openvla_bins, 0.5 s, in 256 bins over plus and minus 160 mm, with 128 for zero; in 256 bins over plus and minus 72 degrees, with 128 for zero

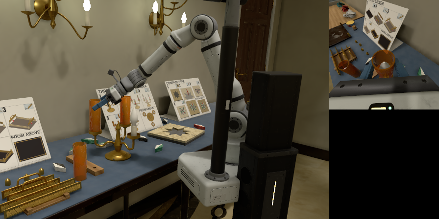R -311 -15 1315, -83 56 -5, -23 -25 94, 51. Base. Camera 1333, 4 -97 -23

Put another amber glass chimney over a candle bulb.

128 133 129 128 128 128 108 128 128 128
